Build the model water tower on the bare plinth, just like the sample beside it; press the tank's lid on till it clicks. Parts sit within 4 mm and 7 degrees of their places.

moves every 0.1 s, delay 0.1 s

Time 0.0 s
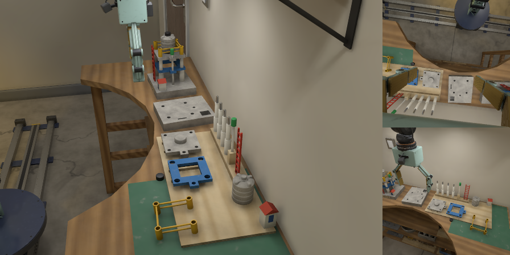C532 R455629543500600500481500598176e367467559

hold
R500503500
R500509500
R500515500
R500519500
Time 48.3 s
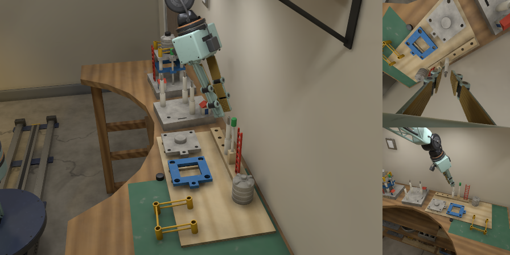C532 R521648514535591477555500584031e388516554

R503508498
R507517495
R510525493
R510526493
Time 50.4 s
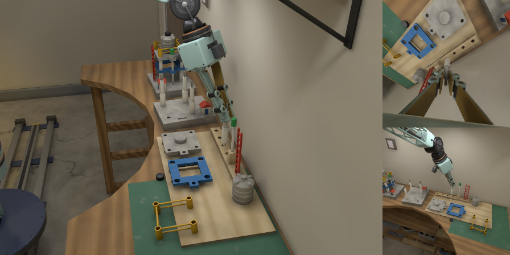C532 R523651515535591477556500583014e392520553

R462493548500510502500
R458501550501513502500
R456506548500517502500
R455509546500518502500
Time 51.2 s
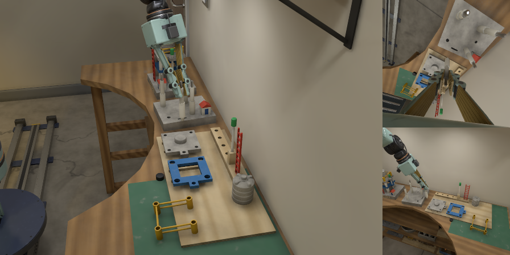C532 R487652555526590464583498556014e375502579

R475504528501502503500
R485506517
R492507509
R497507503
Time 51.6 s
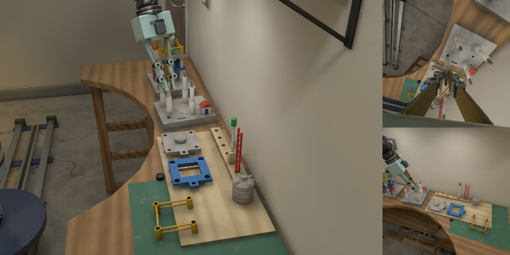C532 R477654566523590464584500554014e370499586

R499504501
R501502500
hold
R500501499
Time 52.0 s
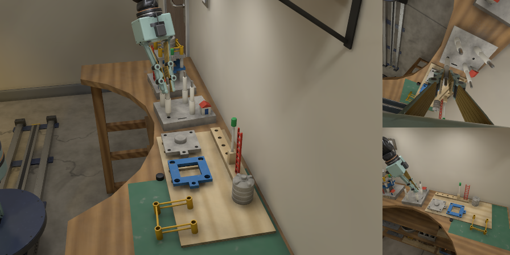C532 R477655566522591464584500554014e371500587

hold
R500500500
hold
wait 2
R500501500
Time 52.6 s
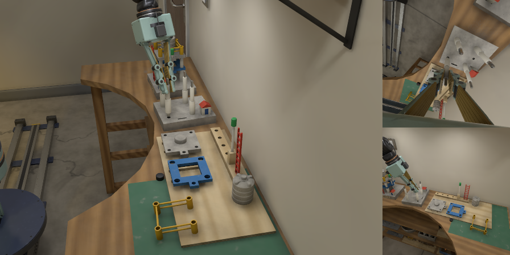C532 R477656566522591464584500554014e371500587

R500502500501501499500
R500503500
R500504500
R500505500
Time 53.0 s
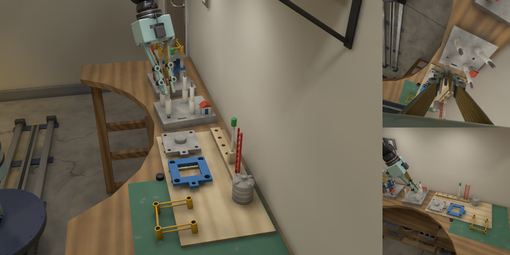C532 R477657566523591465585499553014e371500586

R500506500
R500505500
R500505500
R499505500
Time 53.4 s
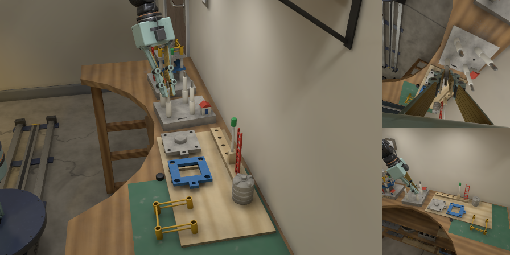C532 R477659566523591465585499553014e372501586

R499506500
R500505500
R500503500
hold
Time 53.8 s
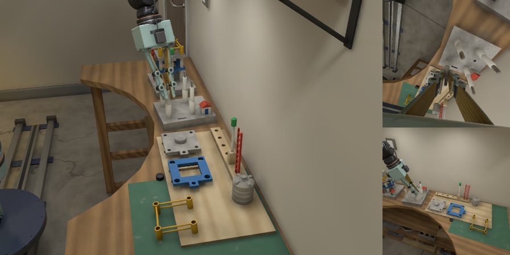C532 R477661566523591465585499553014e374502587

hold
R500501500500500500510
hold
hold
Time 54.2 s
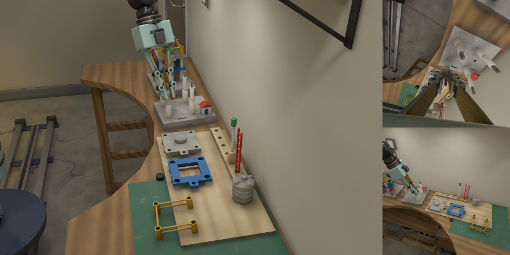C532 R477661566523591465585499553015e373502587

hold
R500498501
R498491503
R496482506
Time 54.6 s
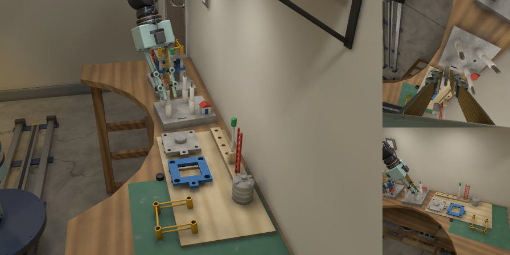C532 R477661566523591465585499553024e373502587

R494469508
R494461508
R497461502
R503471493499500500500
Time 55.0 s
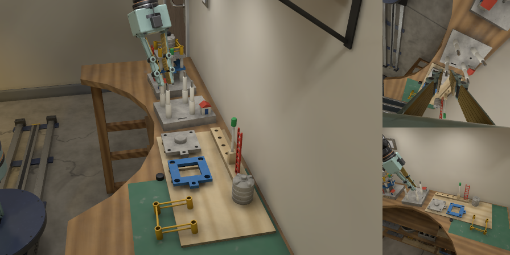C532 R475649569524590465585499553024e365496587

R510488479499501500500
R516503467499502500540
R521517455501504501540
R520524448503507502540
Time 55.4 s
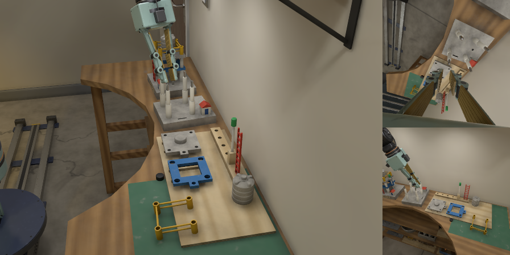C532 R480643559523590464586499552024e364495584

R518530444506510503540
R515532445508512503540
R513532444510513503540
R511532445510513503540
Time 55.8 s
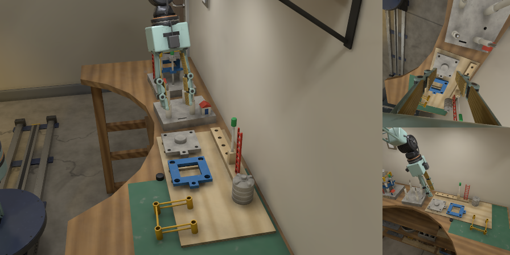C532 R487656535511595471593500537074e379506570

R511532444509512503540
R512530444507509501537
R512528442504506500500
R511525445501503499500
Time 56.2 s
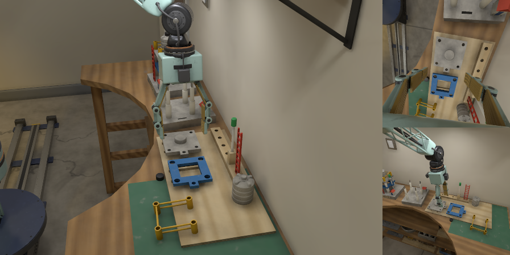C532 R492669510502599484598501521131e392521550

R510521454
R507517465
R505513478497500498500
R502510489
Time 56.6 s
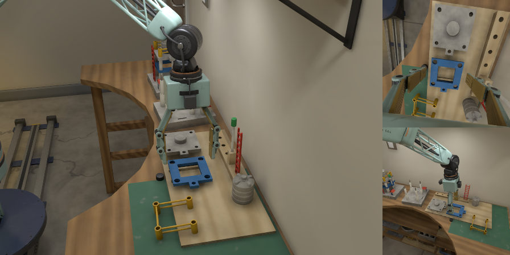C532 R496678492502599485598501519133e398532537

R501505497
R501504499
hold
R500501501
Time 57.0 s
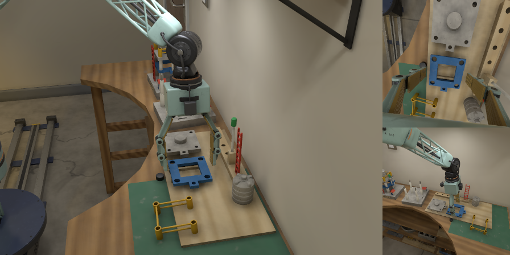C532 R497681490503599483598500519133e399534535

hold
R500501500
hold
hold
R500506499
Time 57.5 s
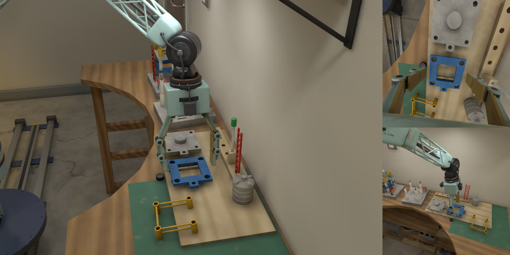C532 R496681490503598483598500520132e399534535

R500512498
R501513498
R500508498500500500472
R500503499
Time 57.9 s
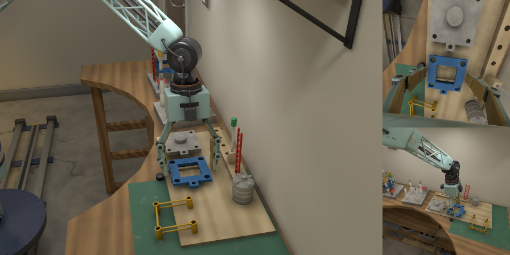C532 R497685489503598483598500520133e401536535

R500501500
hold
hold
hold
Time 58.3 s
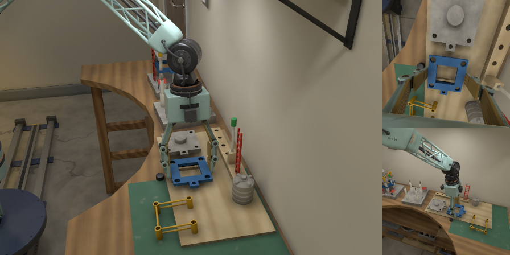C532 R497686489503598483598500520115e401536534

R500499500
R499492501500499500500
R498484504500498500500
R492475514501492500500
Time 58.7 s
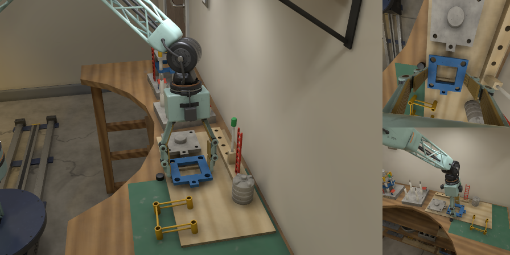C532 R496684490503598483598500521115e401536535

R485471526501486500500
R478468540501479501500
R475470550502473502500
R478470555503470503500
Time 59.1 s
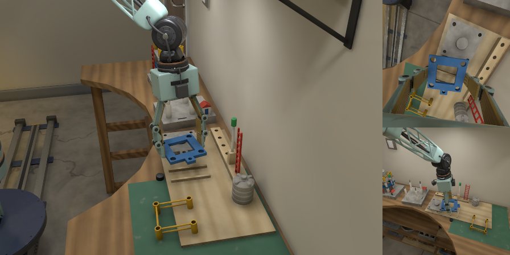C532 R489672503508598485589499545115e391522541

R483467556503470503500
R490464556503470504500
R495462556503470504500
R499462557503470504500
